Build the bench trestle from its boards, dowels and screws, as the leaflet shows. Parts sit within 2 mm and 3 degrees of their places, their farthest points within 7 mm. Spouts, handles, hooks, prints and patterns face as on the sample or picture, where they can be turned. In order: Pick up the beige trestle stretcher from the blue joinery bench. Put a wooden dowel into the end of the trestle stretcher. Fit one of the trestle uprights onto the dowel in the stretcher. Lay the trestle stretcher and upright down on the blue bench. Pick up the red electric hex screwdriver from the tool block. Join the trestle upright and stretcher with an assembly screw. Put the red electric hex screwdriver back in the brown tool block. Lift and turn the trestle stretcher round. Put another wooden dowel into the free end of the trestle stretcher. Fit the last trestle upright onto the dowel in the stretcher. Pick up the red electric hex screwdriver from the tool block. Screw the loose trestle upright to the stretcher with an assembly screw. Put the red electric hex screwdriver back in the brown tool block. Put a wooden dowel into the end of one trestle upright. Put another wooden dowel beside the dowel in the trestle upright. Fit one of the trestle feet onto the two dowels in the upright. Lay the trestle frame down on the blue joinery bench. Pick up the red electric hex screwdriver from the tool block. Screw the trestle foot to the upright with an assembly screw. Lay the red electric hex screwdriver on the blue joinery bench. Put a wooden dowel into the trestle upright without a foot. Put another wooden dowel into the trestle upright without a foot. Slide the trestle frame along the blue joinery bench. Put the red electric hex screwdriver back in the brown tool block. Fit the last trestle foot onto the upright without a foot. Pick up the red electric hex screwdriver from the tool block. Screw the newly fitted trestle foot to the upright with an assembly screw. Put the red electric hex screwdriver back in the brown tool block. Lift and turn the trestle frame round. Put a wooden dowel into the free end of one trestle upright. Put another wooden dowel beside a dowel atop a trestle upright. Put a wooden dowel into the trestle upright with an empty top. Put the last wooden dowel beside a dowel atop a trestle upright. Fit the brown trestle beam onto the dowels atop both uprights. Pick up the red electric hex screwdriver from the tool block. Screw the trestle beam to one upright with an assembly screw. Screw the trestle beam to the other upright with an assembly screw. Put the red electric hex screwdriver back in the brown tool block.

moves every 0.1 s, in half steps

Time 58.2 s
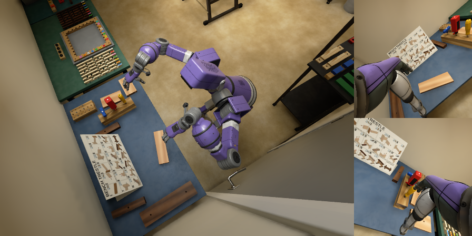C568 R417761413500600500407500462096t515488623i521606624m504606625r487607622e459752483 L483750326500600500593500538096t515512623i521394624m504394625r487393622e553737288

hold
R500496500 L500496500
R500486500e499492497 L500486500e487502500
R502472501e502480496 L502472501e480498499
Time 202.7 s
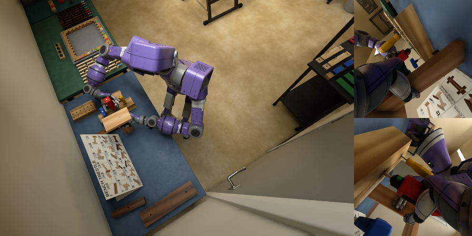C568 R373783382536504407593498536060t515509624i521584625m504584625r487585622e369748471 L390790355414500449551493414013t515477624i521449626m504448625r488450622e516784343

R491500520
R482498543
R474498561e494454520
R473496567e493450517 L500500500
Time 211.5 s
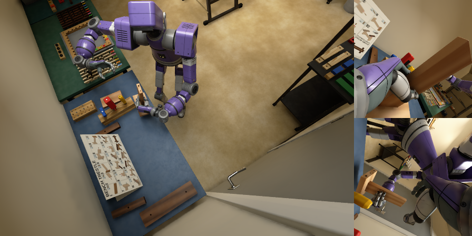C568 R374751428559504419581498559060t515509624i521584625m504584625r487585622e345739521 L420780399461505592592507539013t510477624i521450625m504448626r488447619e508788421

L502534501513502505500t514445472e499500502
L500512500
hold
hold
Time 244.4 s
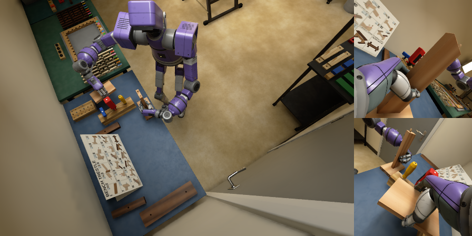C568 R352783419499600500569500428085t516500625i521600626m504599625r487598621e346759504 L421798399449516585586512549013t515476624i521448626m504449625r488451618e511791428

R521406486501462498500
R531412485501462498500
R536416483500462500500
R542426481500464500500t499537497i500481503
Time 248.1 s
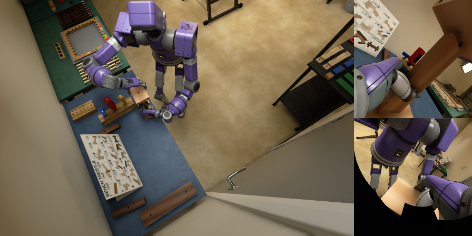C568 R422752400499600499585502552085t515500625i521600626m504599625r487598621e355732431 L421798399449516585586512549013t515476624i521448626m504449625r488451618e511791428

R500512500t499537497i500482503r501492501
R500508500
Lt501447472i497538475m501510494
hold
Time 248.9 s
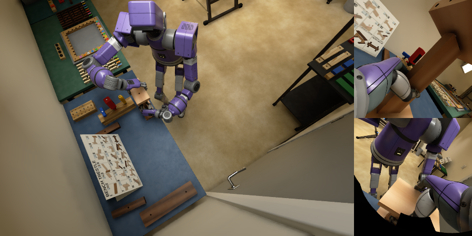C568 R422756400499600499585501552084t515500625i520600626m504599625r488599621e355733432 L421798399449516584586512550013t515476624i521448626m505449625r488451618e511791428

R498522499t503557487i500468502m500481499
R498526499
R498528499r501488501
R498532499t504558487i499467502m500483500r500491501
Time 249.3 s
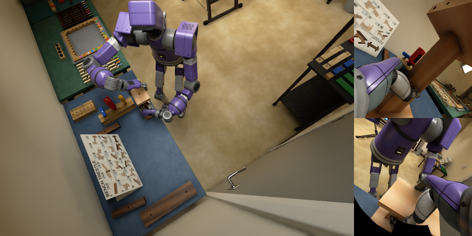C568 R422757401500600498585501552084t515500624i521599626m504598625r488598621e354734432 L421798399449516584586512550013t515476624i521448626m505449626r488451618e511791428

R498534499
Lt502447472i497538476m500510495r502507497
hold
hold
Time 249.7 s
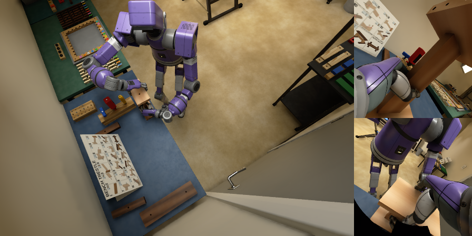C568 R422758401500600498585501552084t515500624i520599626m504598625r487598621e354734432 L421798399449516584586512550013t515476624i521448626m504449626r489450619e511791428

R498514499 Lm501511494r500505497
R498504499t502545494i500475502m500487500r500493501
R498502499t501516501i500491502m500495500r500498500
Rt500499500i500501500m500501500r500501500
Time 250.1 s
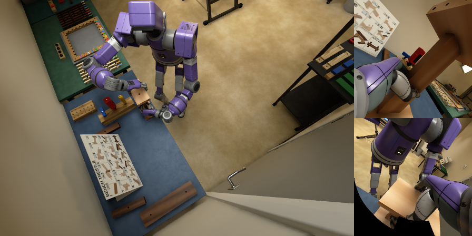C568 R422757401499600499585501552086t515499624i520601626m504599625r487599621e354734432 L421798399449516584586512550013t515476624i521448626m503449625r489450619e511791428

Rt500499500r500501500
Rt500499500i500501500m500501500r500502500
Rt500499500m500502500r500502500
Rt500494500i500501500m500505500r500505500
Rt500489498i501500500m500506500r500506500
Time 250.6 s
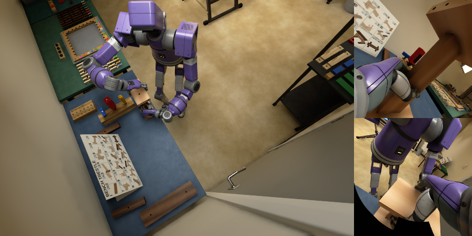C568 R422758401499600499585502552094t515495624i520605624m504603625r487602621e354734432 L421798399449516584586512550013t515476624i521448626m503449625r489450619e511791428

Rt500492498i501501500m500504500
Rt500496499 Lm502512493
hold
Ri501500500 Lm501511494
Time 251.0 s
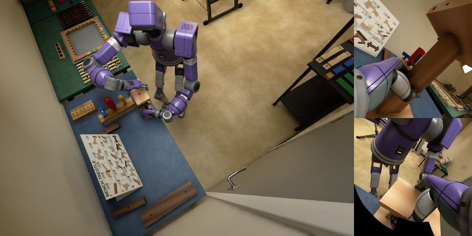C568 R422758401499600499585502552096t515487623i521606624m504606625r487607621e354734432 L421798399449516584586512550013t515476624i521448626m506449625r489450619e511791428

Rt500501500 Lm499509495
hold
Lm501511494
hold
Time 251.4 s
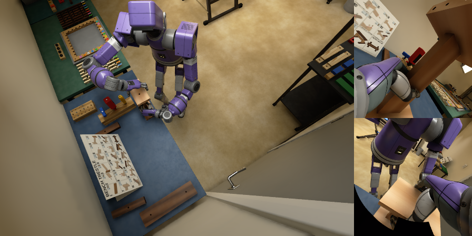C568 R422758401498600499585502552096t515488623i522606624m504606625r487607621e354734432 L421798399449516584586512550013t515476624i521448626m504449625r489450619e511791428

Ri500499500
hold
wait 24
R500496500
R500478500
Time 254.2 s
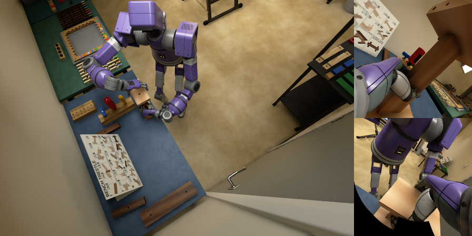C568 R422757401498600499585502552096t515488623i522605624m504606625r487607621e354734432 L421798399449516584586512550013t515476624i521448626m504449625r489450619e511791428

R499460497498502499500t500509501i499493501m500497500r500496500
R498460492492512494500t500515501i499487501m500491500r500491500
R496470486483522489500t500517501i500485501m500487500r500487500
R492480485480526487500t500509500i500487500m500488500r500487500
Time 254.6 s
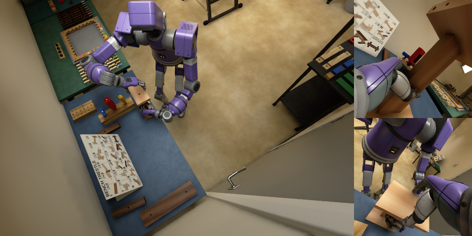C568 R422749398503599490591501542075t515503624i521591625m504596625r487596621e352731434 L421798399449516584586512550013t515476624i521448626m504449625r489450619e511791428

R493486483479528484500t500507500i500494500m500488500r500488500
R496490482480528483500t500506500i500497500m500499500r500494500
R497494480479528484500t501524499i500488500m500495500r500496500
R497494480481528485500t500501500i500499500e474504541
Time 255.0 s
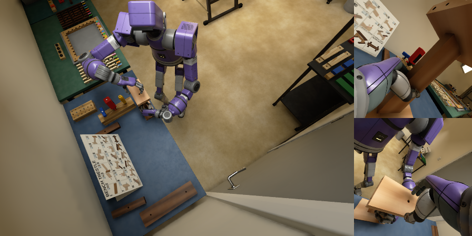C568 R421747394511596474597495523052t515518624i521581625m504589625r487587621e347733442 L421798399449516584586512550013t515476624i521448626m504449625r489450619e511791428

R500496479482528483500
R500498479480528483500
R500498479480528483500t500495500i500502500
R500500479482528483500
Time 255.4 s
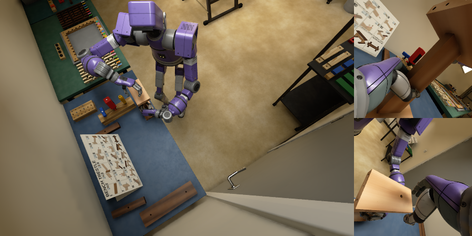C568 R421746389515589458599485503062t515509624i521585625m504586625r487586621e342735451 L421798399449516584586512550013t515476624i521448626m504449625r489450619e511791428

R500502479483528482500
R498504478483528482500
R496504478479526484500 Lt503447472
R496508478475524487500
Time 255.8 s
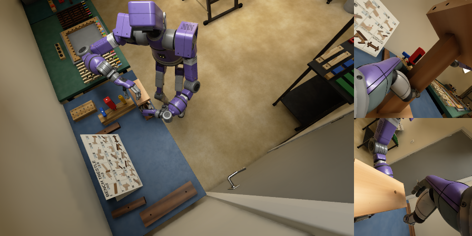C568 R421747383516580443595472487062t515509624i521585625m504586625r487586621e339738459 L421798399449516584586512550013t515476624i521448626m504449625r489450619e511791428

R494510481472522489500
R490512481469520490500
R486512484468518492500
R482514486467518494500
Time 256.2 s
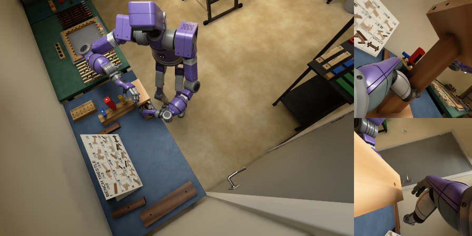C568 R418748379511564424590462481062t515509624i521585625m504586625r487586621e338742467 L421798399449516584586512550013t515476624i521448626m504449625r489450619e511791428

R477514488467518494500
R472516489467518494500
R464516492467518494500
R451518499466516496500
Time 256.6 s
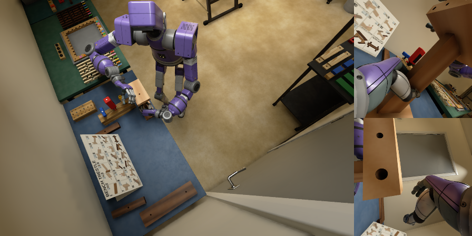C568 R411751377503544410586453480062t515509624i521585625m504586625r487586621e340751477 L421798399449516584586512550013t515476624i521448626m504449625r489450619e511791428

R441518505467512498500
R435520511468502505500
R433518514468492513500
R431516520468486517500
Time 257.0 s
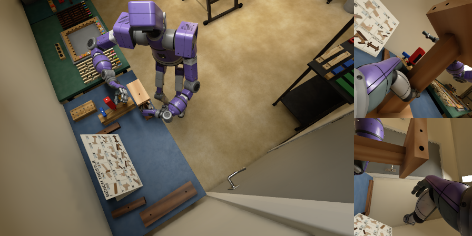C568 R397753379503522402588454492062t515509624i521585625m504586625r487586621e341753492 L421798399449516584586512550013t515476624i521448626m504449625r489450619e511791428

R426516524468484517500
R425516530469486515500
R426516533469488515500
R424518537469486515500
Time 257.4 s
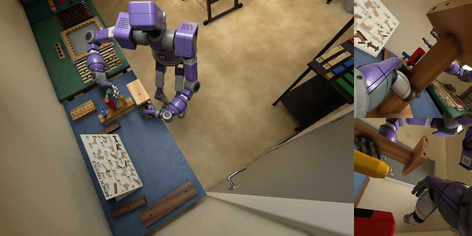C568 R382756386513500401593465512062t515509624i521585625m504586625r487586621e339746500 L421798399449516584586512550013t515476624i521448626m504449625r489450619e511791428

R427520540474484515500
R433522541484480517500
R435528540496474520500
R441538539499472522500
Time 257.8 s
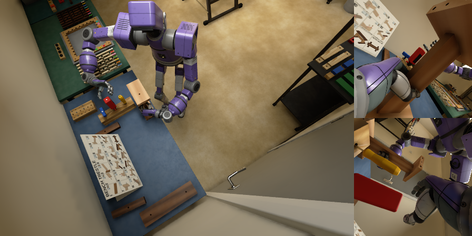C568 R370760395527493404593478528062t515509624i521585625m504586625r487586621e337740501 L421798399449516584586512550013t515476624i521448626m504449625r489450619e511791428

R452548535499472522500
R465560527499472522500
R474570520499474524500
R486564509497480519500
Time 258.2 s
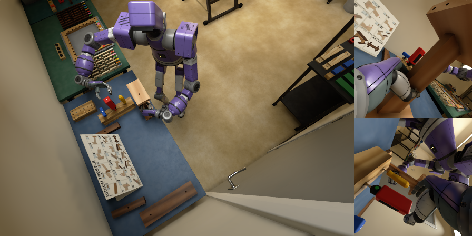C568 R362775402549499413587496549062t515509624i521585625m504586625r487586621e338746496 L421798399449516584586512550013t515476624i521448626m504449625r489450619e511791428

R493548501498486512500
R497526496499492506500
R499508497
hold
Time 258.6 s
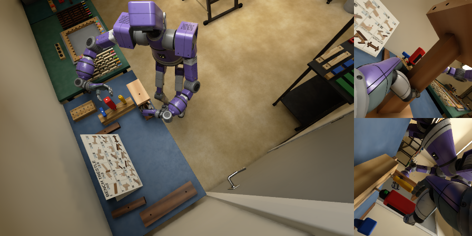C568 R361780402553500415585500553062t515509624i521585625m504586625r487586621e340751492 L421798399449516584586512550013t515476624i521448626m504449625r489450619e511791428

hold
R518500487500502500500
R536502474
R542502459
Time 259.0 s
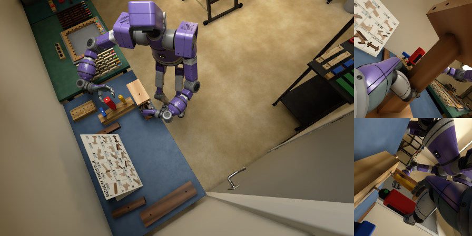C568 R366780399553500415585500553062t515509624i521585625m504586625r487586621e340752492 L421798399449516584586512550013t515476624i521448626m504449625r489450619e511791428

R538502450t500504500i500497500m500497500r500497500
R534500445t500506500i500495500m500495500r500495500
R532500449i500495500r500495500
R529500454t500505500i500495500m500495500r500495500
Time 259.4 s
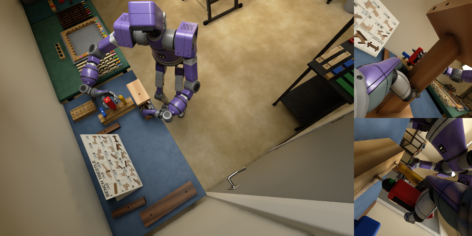C568 R374780387553500415585500553052t515514624i521581625m504581625r487581621e343758484 L421798399449516584586512550013t515476624i521448626m504449625r489450619e511791428

R521500464t500504500i500495500m500495500r500495500
R511500479t500499500i500495500m500495500r500495500
Ri500495500m500495500r500495500
Ri500495500m500495500r500495500
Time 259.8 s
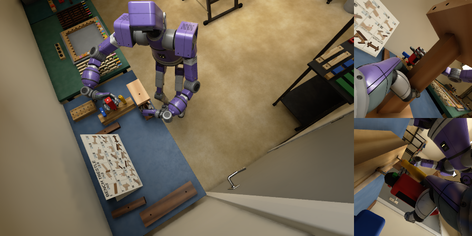C568 R376780384553500415585500553046t515514624i521574625m504575625r487575621e344760480 L421798399449516584586512550013t515476624i521448626m504449625r489450619e511791428

Ri500495500m500495500r500495500
Ri500495500m500495500r500495500
Ri500495500m500495500r500495500
Ri500495500m500495500r500495500
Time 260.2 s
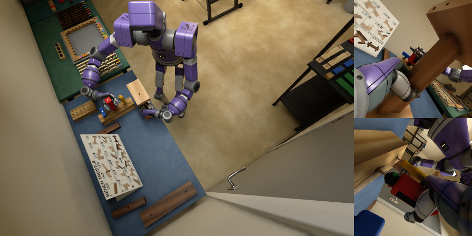C568 R376780384553500415585500553040t515513624i521568625m504569625r487569621e344760480 L421798399449516584586512550013t515476624i521448626m504449625r489450619e511791428

Ri500495500m500495500r500495500
Ri500495500m500495500r500495500
Ri500495500m500495500r500495500
Ri500495500m500495500r500495500
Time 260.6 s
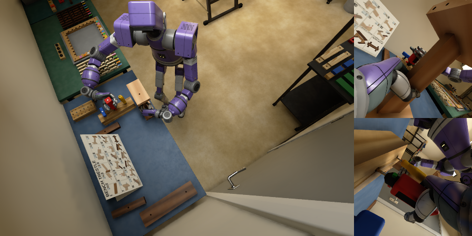C568 R376780384553500415585500553034t515513624i521562625m504563625r487563621e344760480 L421798399449516584586512550013t515476624i521448626m504449625r489450619e511791428

Ri500495500m500495500r500495500
Ri500495500m500495500r500495500
Ri500495500m500495500r500495500
Ri500495500m500495500r500495500
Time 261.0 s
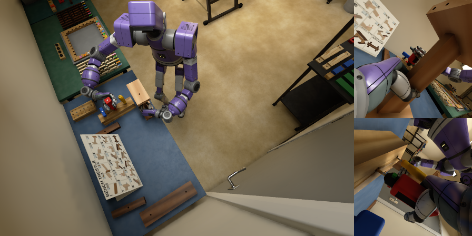C568 R376780384553500415585500553028t515513624i521557626m504556625r487556622e344760480 L421798399449516584586512550013t515476624i521448626m504449625r489450619e511791428

Ri500499500m500495500r500495500 Lt504447472m501512493r500504498
Ri500501500m500495500r500495500
Rt500511499i500495498m500499499r500495500
Rt501518498i500491497m501499498 Lm500510494r501505498
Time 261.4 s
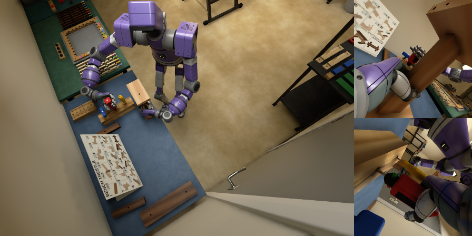C568 R376780384553500415585500553020t515518624i521555625m504552625r487550622e344760480 L421798399449516584586512550013t515476624i521448626m506449625r488450619e511791428

Rt501522496i499487495m501498497
R500498500t501514498
R500480500t500512498i499485495m500496499r501496498 Lm499509495
R500456500i499487496
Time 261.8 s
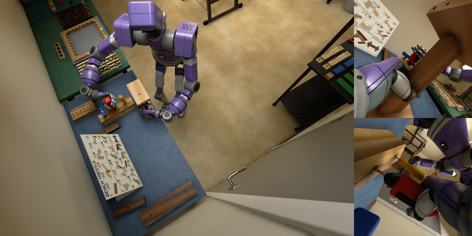C568 R376777384553500415585500553011t516525623i522554625m505549622r488548621e344760480 L421798399449516584586512549013t515476624i521448626m506448625r489450619e511791428

R500434500i499488496
R498422499r500499500
R493420501499504502500
R478430502499508502500
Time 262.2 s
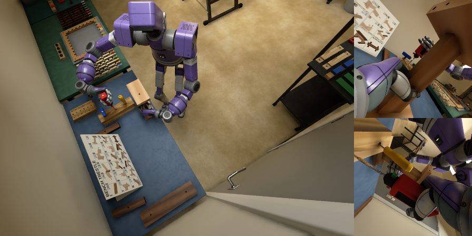C568 R375762384551500414586501551011t515525623i522554626m505547622r487549621e340753483 L421798399449516584586512549013t515476624i521448626m506448625r489450619e511791428

R445458509502516501500
R416486514502524501500
R403500516502530501500
R398502516501532503500e487452536
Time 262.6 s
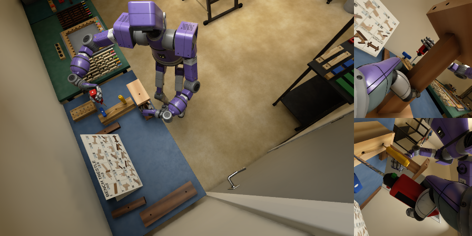C568 R356758387534501406594500534011t515525623i522554626m505547622r487549621e337745491 L421798399449516584586512550013t515476624i521448626m506448625r489450619e511791428

R399502515503532504500
R398502514504532502500t502513497r501497499
R401504515504530502500
R401502515503532504500
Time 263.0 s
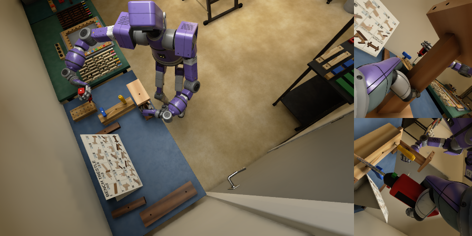C568 R336759389515503401599501515011t516525623i522554626m505547622r488548621e336736496 L421798399449516584586512550013t515476624i521448626m506448625r489450619e511791428

R400502513501532503500
R400502513502530501500
R399502512504532502500
R400502513504532502500
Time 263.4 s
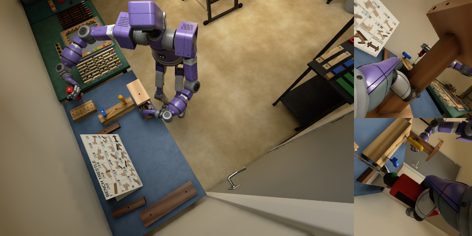C568 R311760393488505401599503489011t516525623i522554626m505547622r488548621e335733498 L421798399449516584586512550013t515476624i521448626m506448625r489450619e511791428

R412506512502528501500
R426512508502524501500
R455524503502516501500
R482532500
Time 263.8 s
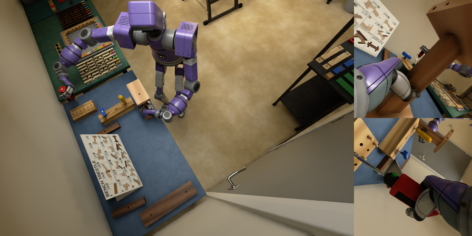C568 R297764395474505403597504474011t516525623i522554626m505547622r488548621e336737496 L421798399449516584586512550013t515476624i521448626m506448625r489450619e511791428

R498524499
R501508498502500501500
hold
hold
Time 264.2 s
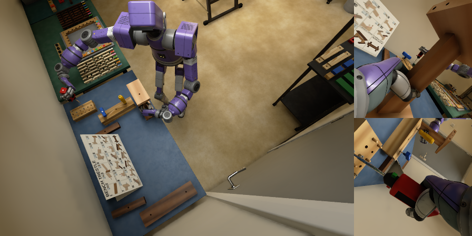C568 R297766394474505404597504474011t516525623i522554626m505547622r488548621e336740495 L421798399449516584586512550013t515476624i521448626m506448625r489450619e511791428

R505500496
R507502490
R509502487
R510502485
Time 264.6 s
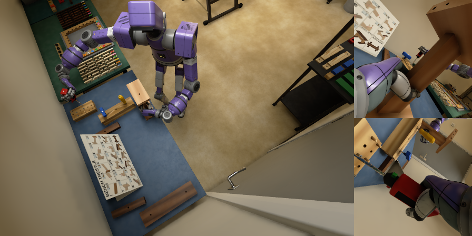C568 R299766393474505404597504474011t516525623i522554626m505547622r488548621e336740495 L421798399449516584586512550013t515476624i521448626m506448625r489450619e511791428

R509502487
R507504488
R504502493
R502500496
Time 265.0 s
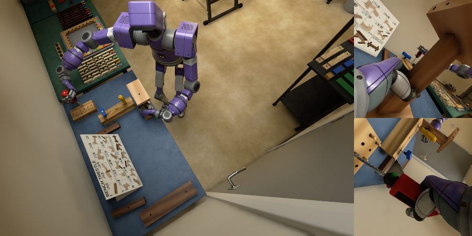C568 R300767390474505404597504474011t516525623i522554626m505547622r488548621e337742494 L421798399449516584586512549013t515476624i521448626m506448625r489450619e511791428

R500502500
R500506500
R500508500
R500508500
